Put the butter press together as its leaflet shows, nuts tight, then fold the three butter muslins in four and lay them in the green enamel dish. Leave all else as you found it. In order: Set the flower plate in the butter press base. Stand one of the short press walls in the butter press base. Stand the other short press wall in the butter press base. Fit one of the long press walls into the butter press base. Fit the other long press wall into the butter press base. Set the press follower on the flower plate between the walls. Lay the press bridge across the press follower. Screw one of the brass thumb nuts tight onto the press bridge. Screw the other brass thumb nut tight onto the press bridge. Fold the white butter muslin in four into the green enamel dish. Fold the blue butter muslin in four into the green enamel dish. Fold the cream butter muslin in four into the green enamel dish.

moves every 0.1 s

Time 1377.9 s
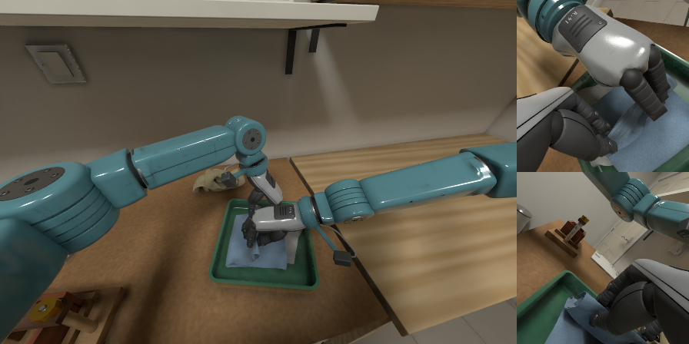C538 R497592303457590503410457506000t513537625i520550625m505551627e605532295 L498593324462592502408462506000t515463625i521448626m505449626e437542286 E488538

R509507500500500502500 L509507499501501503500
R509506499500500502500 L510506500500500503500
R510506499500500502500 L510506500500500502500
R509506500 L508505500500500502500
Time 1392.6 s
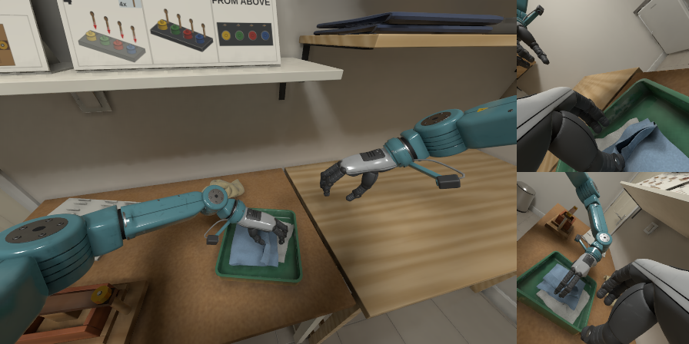C538 R550577328480598504404480518045t515517624i521576625m504576625e609495272 L509621321533594498406533506044t515483625i521424625m504424625e420563282 E488538

L506499499
L506500499
L507499499500500499500
L507500499
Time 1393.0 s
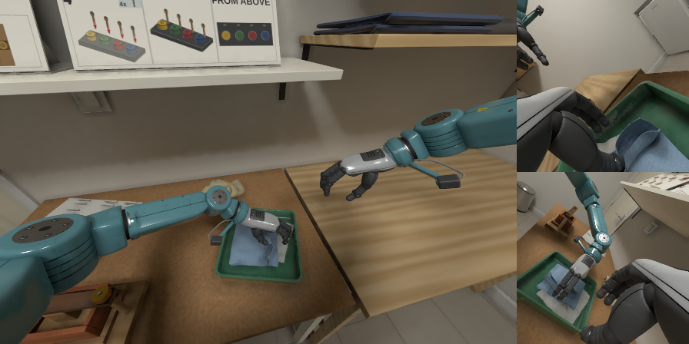C538 R550577328480598504404480518045t515517624i521576625m504576625e609495272 L512621321534594498406534506044t515483625i521424625m504424625e421564282 E488538

L507500499500500499500
L506499500500500498500
L506499500
L506500499
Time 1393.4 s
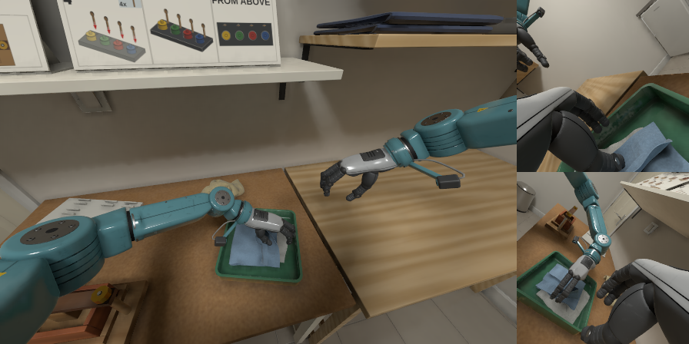C538 R550577328480598504404480518045t515517624i521576625m504576625e609495272 L515621321536593498407536506044t515483625i521424625m504424625e423565283 E488538

L506500499500500499500
L505500499
L503500500500500499500
hold
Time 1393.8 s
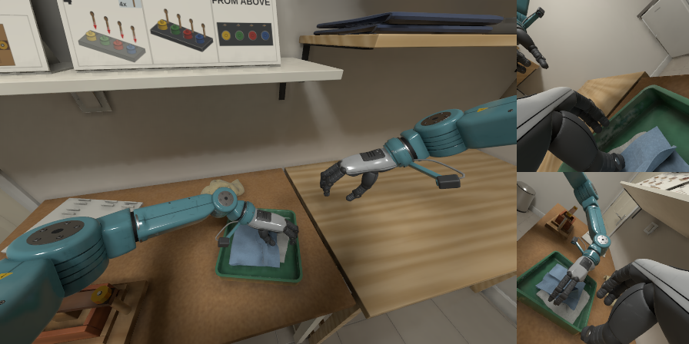C538 R550577328480598504404480518045t515517624i521576625m504576625e609495272 L517621320537593498407537506044t515483625i521424625m504424625e424566283 E488538

hold
hold
L500497500
L500494500
L500491500
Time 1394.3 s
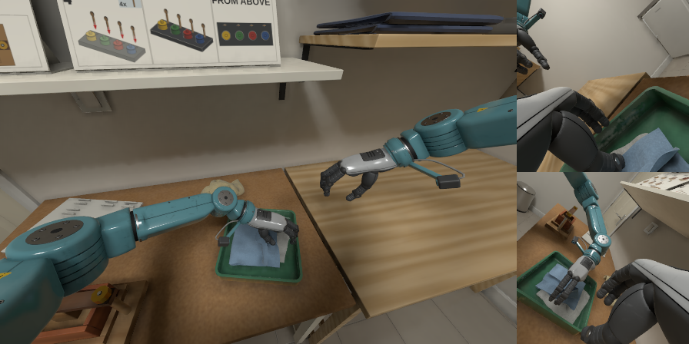C538 R550577328480598504404480518045t515517624i521576625m504576625e609495272 L517619320537593498407537506044t515483625i521424625m504424625e424565283 E488538

L499489501
L498489502e497489503
L496490502500499501500e496488503
L492491503
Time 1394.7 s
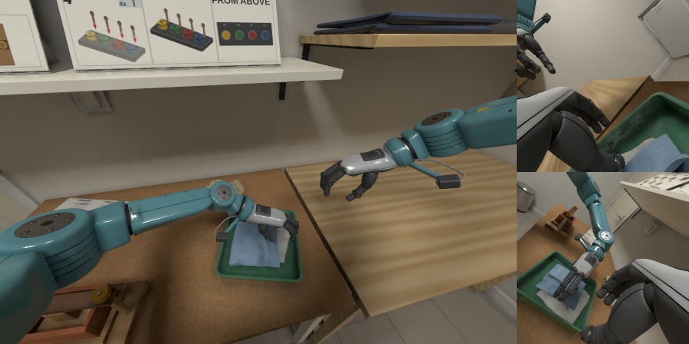C538 R550577328480598504404480518045t515517624i521576625m504576625e609495272 L516615321537593498407537506044t515483625i521424625m504424625e423561284 E488538

L488492504500500501500
L485494504
L484495504500500502500
L484497504
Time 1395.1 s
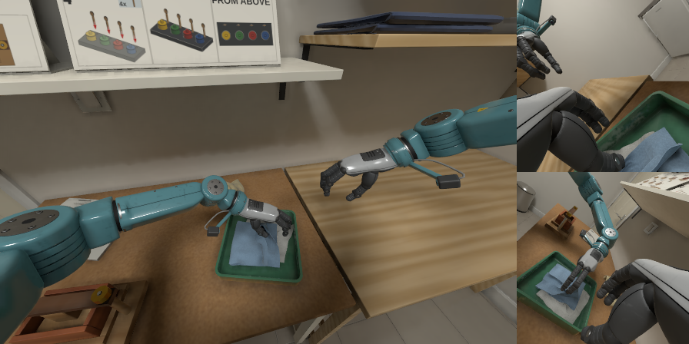C538 R550577328480598504404480518045t515517624i521576625m504576625e609495272 L510612323535594498407535505044t515483625i521424625m504424625e419559283 E488538

L485499504
L485502504500500501500
L485503504
L486504504500500501500
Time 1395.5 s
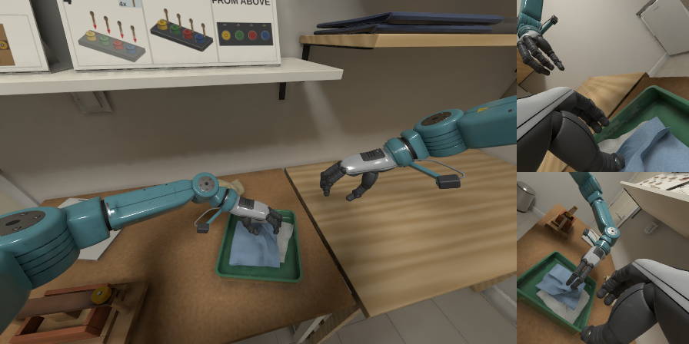C538 R550577328480598504404480518045t515517624i521576625m504576625e609495272 L504613324534594498406534505044t515483625i521424625m504424625e415559282 E488538

L486505503e495499498
L488506503
L490506503500500501500
L492506502
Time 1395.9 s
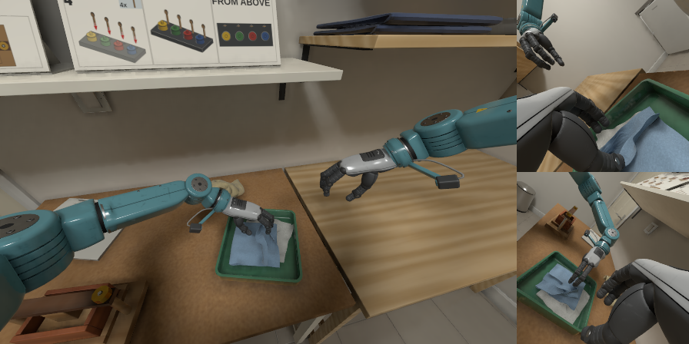C538 R550577328480598504404480518045t515517624i521576625m504576625e609495272 L498615326533594498406533505044t515483625i521424625m504424625e413560281 E488538

L494504501
hold
L499501500
hold
hold
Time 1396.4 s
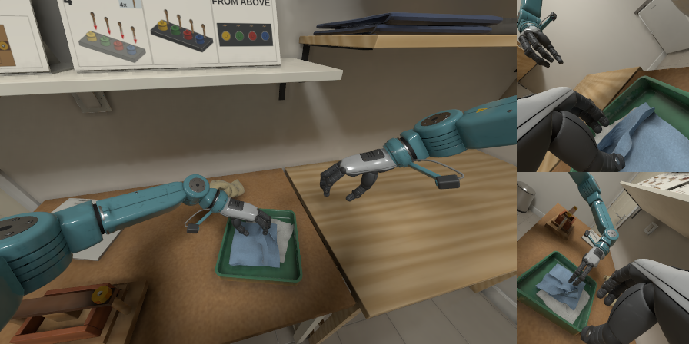C538 R550577328480598504404480518045t515517624i521576625m504576625e609495272 L497616326532595498406532505044t515483625i521424625m504424625e413560281 E488538

L500500502
L500501503
L500502504
L500503505
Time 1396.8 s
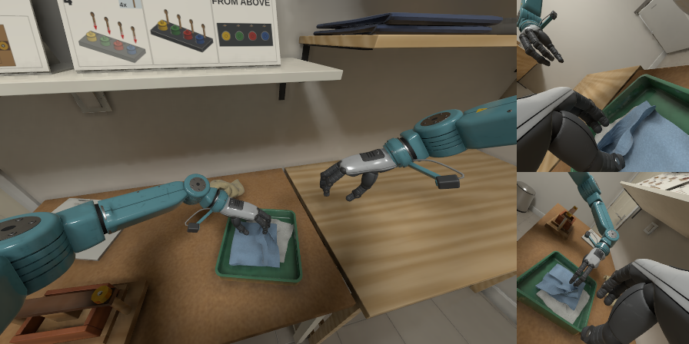C538 R550577328480598504404480518045t515517624i521576625m504576625e609495272 L497617327532595498406532505044t515483625i521424625m504424625e414561281 E488538

L501503507
L502504508
L503504508
L503505507
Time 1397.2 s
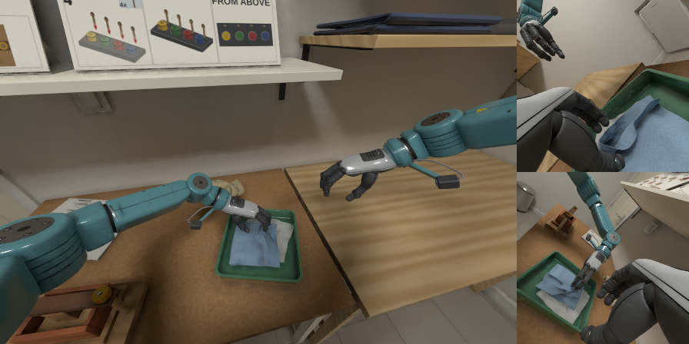C538 R550577328480598504404480518045t515517624i521576625m504576625e609495272 L497618330532595498406532506044t515483625i521424625m504424625e417562282 E488538

L504505507
L505505506
L506504504
L506504503
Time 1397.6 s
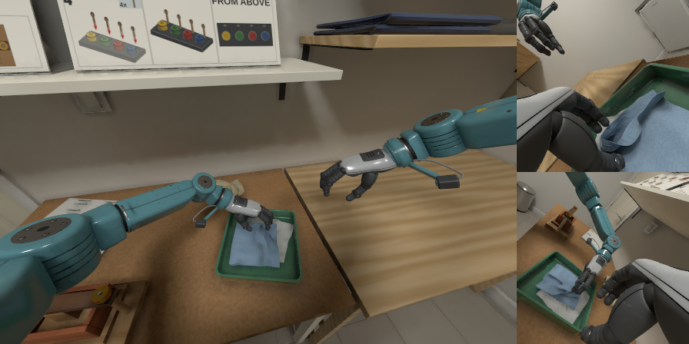C538 R550577328480598504404480518045t515517624i521576625m504576625e609495272 L499620333532595498406533505044t515483625i521424625m504424625e422564283 E488538

L507504502
L508505501
L509504500
L509502500
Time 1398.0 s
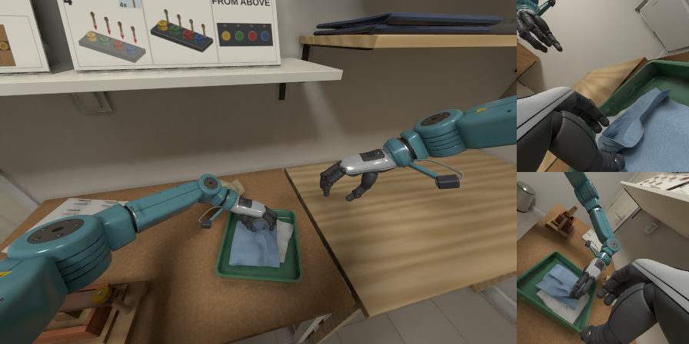C538 R550577328480598504404480518045t515517624i521576625m504576625e609495272 L503622333532595498406533506044t515483625i521424625m504424625e426565283 E488538

L509501500
L510500499
L509499498
L509498498500500499500
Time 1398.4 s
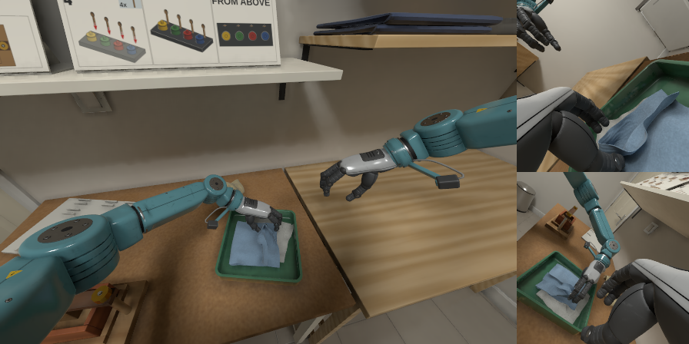C538 R550577328480598504404480518045t515517624i521576625m504576625e609495272 L507622333532595498406532505044t515483625i521424625m504424625e428566284 E488538

L508496497e502497502
L508495497500500499500e500496502
L508495497500500499500e500497502
L508496496500500498500e501499501
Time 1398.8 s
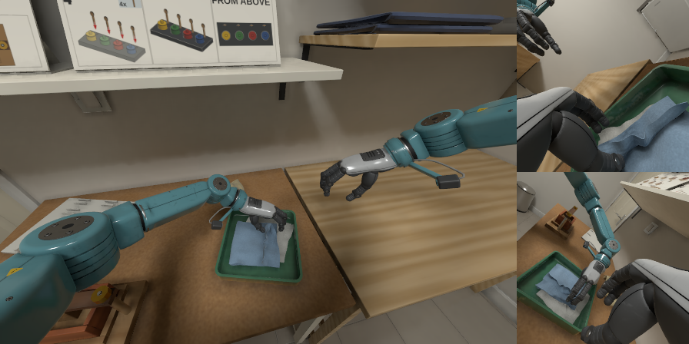C538 R550577328480598504404480518045t515517624i521576625m504576625e609495272 L510620331534594498406534505044t515483625i521424625m504424625e429564284 E488538

L508497496e502501501
L508498496500500499500e502501500
L509499496
L508499496500500499500
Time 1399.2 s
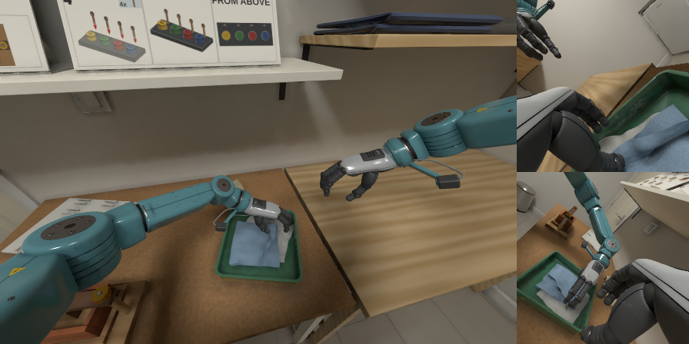C538 R550577328480598504404480518045t515517624i521576625m504576625e609495272 L514619330535594498407535505044t515483625i521424625m504424625e429564284 E488538

L507500496500500498500
L506501497
L506501498
L505501498
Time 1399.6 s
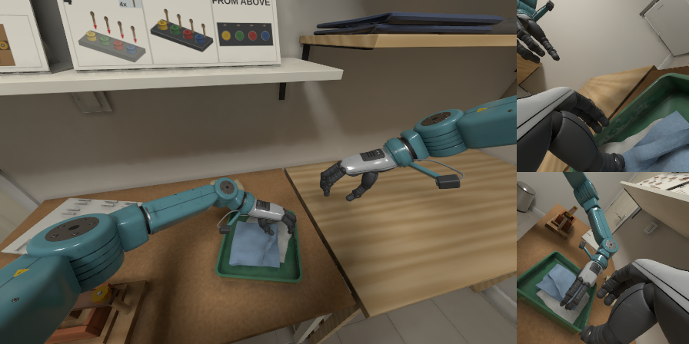C538 R550577328480598504404480518045t515517624i521576625m504576625e609495272 L517619329537593498407537505044t515483625i521424625m504424625e430565284 E488538

L504501498
hold
L501500499500500499500
hold
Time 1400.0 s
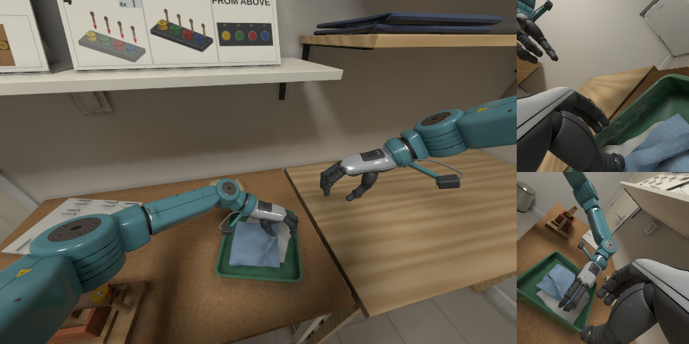C538 R550577328480598504404480518045t515517624i521576625m504576625e609495272 L518620328537593498407538505044t515483625i521424625m504424625e431566284 E488538

hold
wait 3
L499500500
L498500499
L497500498500500501500
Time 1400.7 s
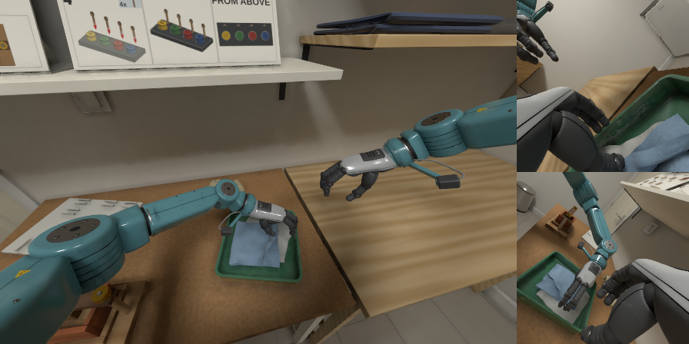C538 R550577328480598504404480518045t515517624i521576625m504576625e609495272 L518620328538593498408538505044t515483625i521424625m504424625e430566284 E488538

L496499498
L495499497
L495500496500501501500
L494500495
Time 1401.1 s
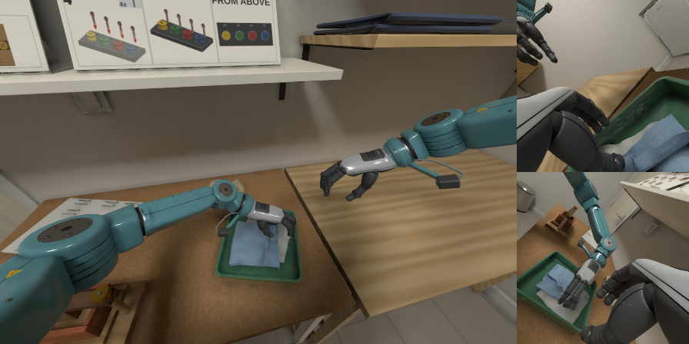C538 R550577328480598504404480518045t515517624i521576625m504576625e609495272 L516619326537593498407537506044t515483625i521424625m504424625e428565284 E488538

L494500494
L493500493500500501500
L493500493
L493500494
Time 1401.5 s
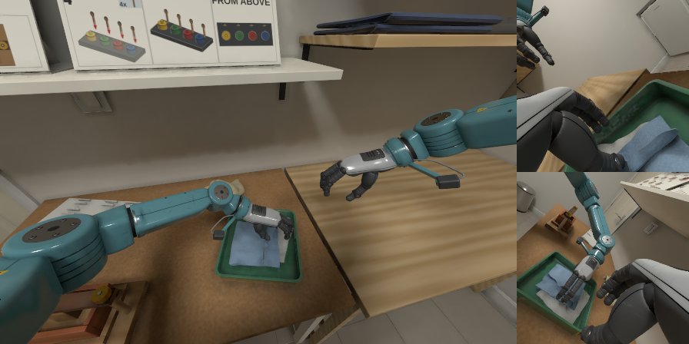C538 R550577328480598504404480518045t515517624i521576625m504576625e609495272 L513619324535594498407535506044t515483625i521424625m504424625e423565283 E488538

L494501493500500501500e491495499
L494501492e491494499
L495501492e491497499
L495502492
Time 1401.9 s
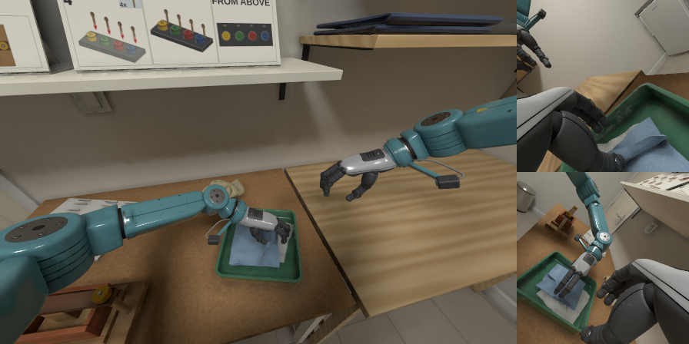C538 R550577328480598504404480518045t515517624i521576625m504576625e609495272 L510620321535594498406535506044t515483625i521424625m504424625e419563282 E488538

L495502492
L497502491500500501500
L497503491
L498503491
